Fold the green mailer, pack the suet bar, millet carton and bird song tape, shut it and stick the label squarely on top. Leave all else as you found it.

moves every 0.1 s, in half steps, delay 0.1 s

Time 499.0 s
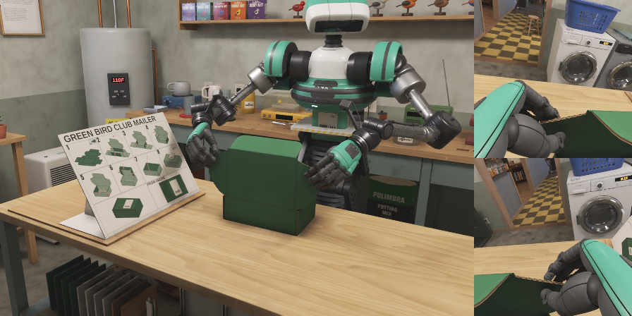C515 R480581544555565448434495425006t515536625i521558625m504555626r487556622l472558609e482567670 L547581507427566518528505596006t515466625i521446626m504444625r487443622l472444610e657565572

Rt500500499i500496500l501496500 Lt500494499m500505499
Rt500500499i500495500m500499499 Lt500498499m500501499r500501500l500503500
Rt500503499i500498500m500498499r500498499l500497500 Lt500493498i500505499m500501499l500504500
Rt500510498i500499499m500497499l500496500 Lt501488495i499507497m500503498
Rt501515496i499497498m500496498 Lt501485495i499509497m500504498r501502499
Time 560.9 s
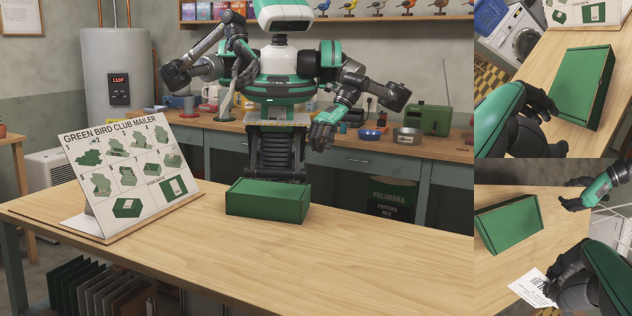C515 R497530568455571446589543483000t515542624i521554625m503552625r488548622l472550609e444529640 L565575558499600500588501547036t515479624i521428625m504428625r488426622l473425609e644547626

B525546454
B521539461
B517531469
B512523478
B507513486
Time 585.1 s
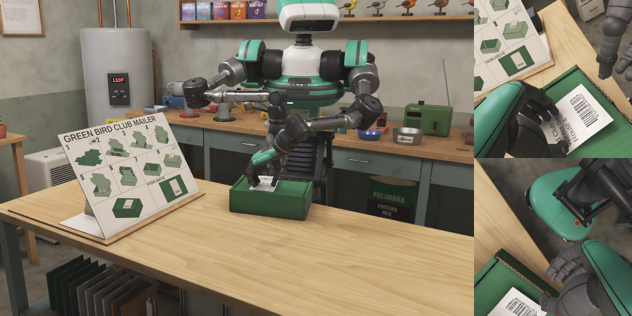C515 R524597587484577438519564574032t515523624i521571625m504571625r488571622l472573609e460545640 L522603557505599516593501464038t515479624i521427625m504426626r487427621l473425609e602554592

R476494507507522496500 L500486500
R476494507506522497500 L500482503m500501499
R477492508506522497500t500499500 L503484506m500505498
R479492507504522496500 L506490514m500505498
R477494506504520496500 L506496520e521504499
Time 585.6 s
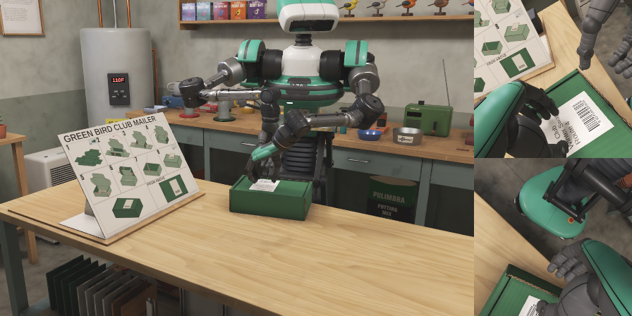C515 R518595590475580446536559572041t515519624i521575625m504575625r488575622l472577609e457545643 L522599558506599516593500464038t515479624i521427625m504426626r487427621l473425609e604554592

R477494506506520497500 L507500524
R476494507506522497500 L507500524m500501500
R476494507506522497500 L506502520
R476494507506522497500 L503504514
R476492507506522497500 L501508507
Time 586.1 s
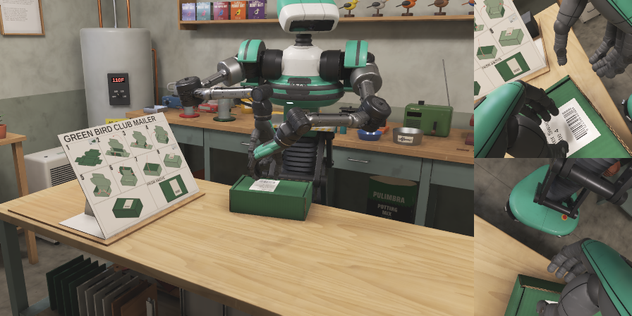C515 R511594592468584455551555566041t515519624i521575625m504575625r488575622l472577609e454544647 L523600564506599516593500464037t515479624i521427625m504427625r487427621l473425609e609556592

R476492504504520496500 L500510503
R476494504506520497500 L500510500
R476494507506522497500 L501510501
R476494507506522497500 L501510501
R476494507506520497500 L500510500
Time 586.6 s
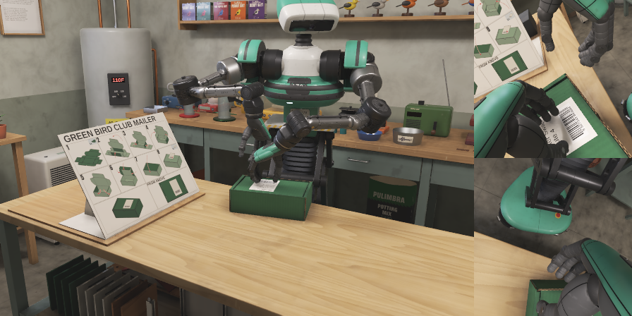C515 R505592594463587466565550557041t515519624i521575625m504575625r488575622l472577609e451544651 L523602564506599516593500464037t515479624i521427625m504427625r487427621l473425609e609557592

R477492506506520497500 L500510500
R477492506503520497500 L500508500
R486496503501514499500 L503492503
L504478507
R500500500 L507476521
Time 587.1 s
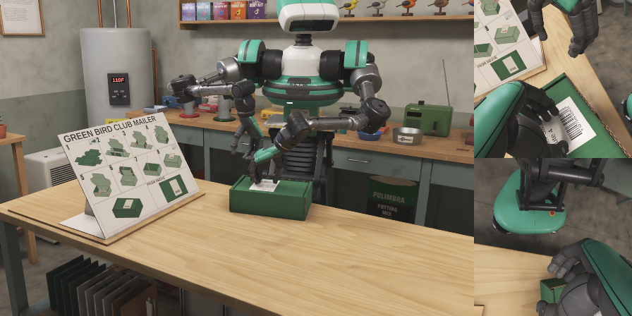C515 R500591595461588474573547549041t515519624i521575625m504575625r488575622l472577609e449543654 L524601565506599516593500464037t515479624i521427625m504428625r487427621l473425609e610557592

L510486533
L510502533
L507514521
L503522511
L500522503
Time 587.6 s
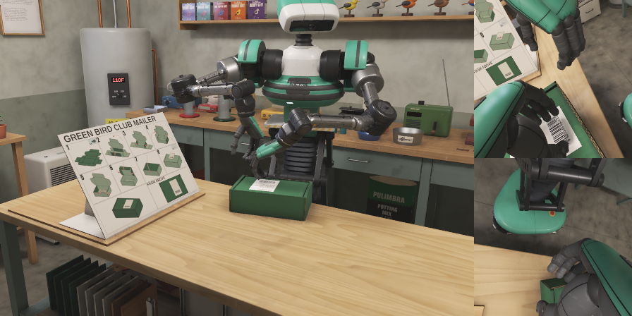C515 R500591595461588473573547549041t515519624i521575625m504575625r488575622l472577609e449543654 L525602571506599516593500464037t515479624i521427625m504428625r487427621l473425609e614560594

L500516500
hold
hold
hold
R490496496501514496500t500497500i500503500m500503500r500503500l500504500 L503482497t500503500i500497500m500494501r500496501l500496500
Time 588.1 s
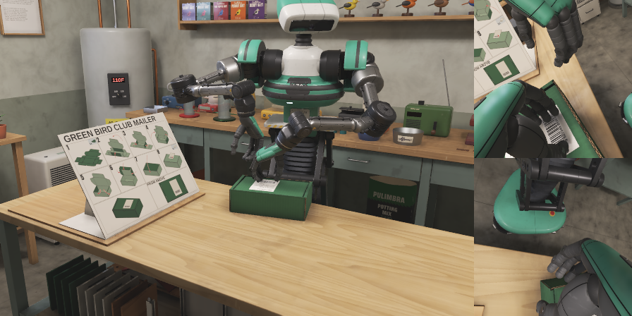C515 R500591595461588473573547549041t515519624i521575625m504575625r488575622l472577609e449543654 L525604571506599516593500464036t515479624i521427625m504429625r487427621l473425609e614560594

R480490494501530493500t500491500i500509500m500509500r500509500l500509500 L507460496501498499500t500509500i500491500m500487501r500491501l500493500
R473486493501538493500t500488500i500512500m500512500r500512500l501509500 L521448493499490501500t500514500i500486500m500484500r500486500l500486500e533482490
R473486496501538493500t500490500 L540456489496480501500t500512500i500488500m500489500r500488500l501491500
R476486496500538494500 L558462482494472503500m500495500
R477488494500538494500l500501500 L569468479494468503500l500498499
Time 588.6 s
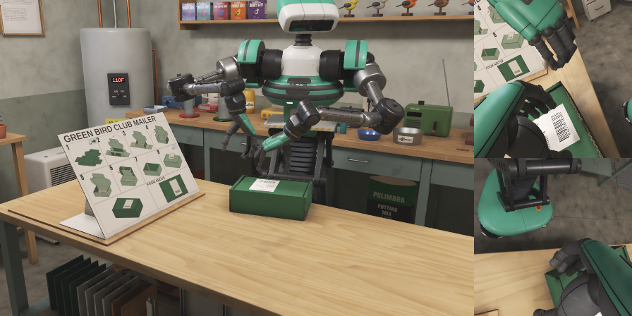C515 R494588594460591487587542525066t515506624i521587625m504587625r488588622l473587609e446542658 L532593568503599514597501476067t515493624i521412625m504412626r487412622l474414610e625557593

R476488493501538493500l500502500e487488518 L581474473494462503500l499496499
R472488494501538493500r500501500 L589480470493456504500
R472486494500538494500l500502500 L593482469492454503500
R473486496501536493500 L595480470492454503500
R475486494500536492500 L593480469492456503500
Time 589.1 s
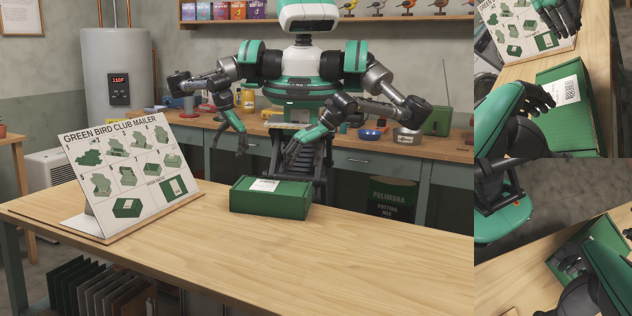C515 R487585593464593501593536494067t515505624i521588625m504588625r488589622l473590609e443540663 L555587560496600506599503514068t515494624i521412625m504412626r487411622l473410609e651554602

R473488496501538493500 L593480469490456504500e590458548
R473488496500538494500 L593480469492454503500
R475490494500534494500 L588482472493458504500
R484492496500522497500 L555490482494474503500
hold
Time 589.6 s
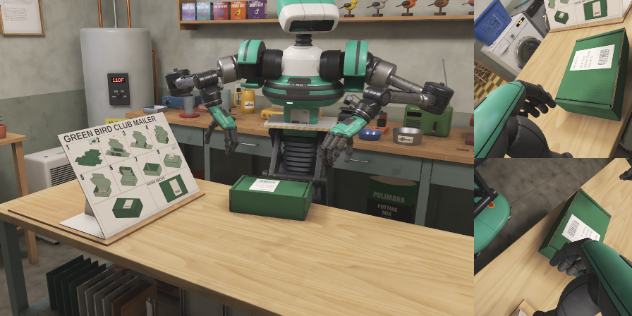C515 R481582592471595511589531466067t515505624i521588625m504588625r488589622l473591609e441538668 L577582553492600496587509548068t515494624i521412625m504412626r487411622l473410609e671544614

R500500500500500500500
L499500499501500499500
R499500501
hold
hold
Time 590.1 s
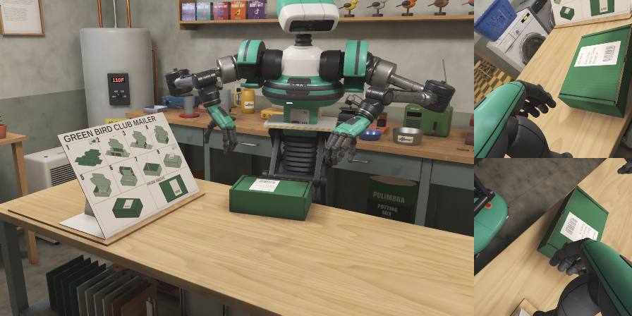C515 R481582592471595511589531466067t515505624i521588625m504588625r488589622l473591609e441538668 L577583553492600496587509548068t515494624i521412625m504412626r487411622l473410609e670544613

hold
R501500501
hold
hold
hold
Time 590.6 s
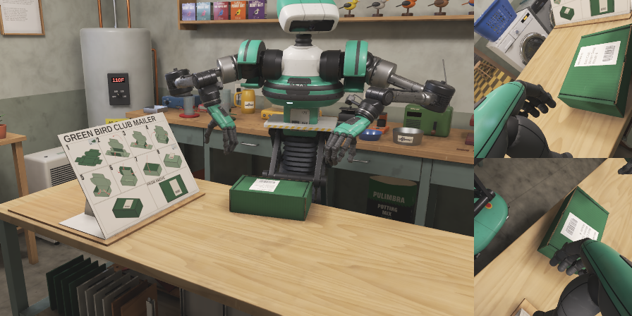C515 R481583593471595511589531466067t515505624i521588625m504588625r488589622l473591609e441538668 L577583553492600496587509548068t515494624i521412625m504412626r487411622l473410609e670544613

hold
hold
hold
hold
hold
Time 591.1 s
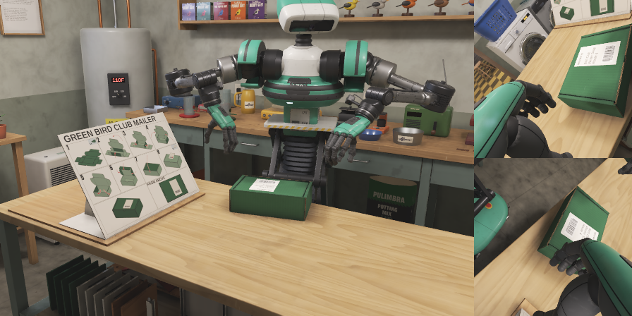C515 R481582593471595511589531466067t515505624i521588625m504588625r488589622l473591609e441538668 L577583553492600496587509548068t515494624i521412625m504412626r487411622l473410609e670544613

done
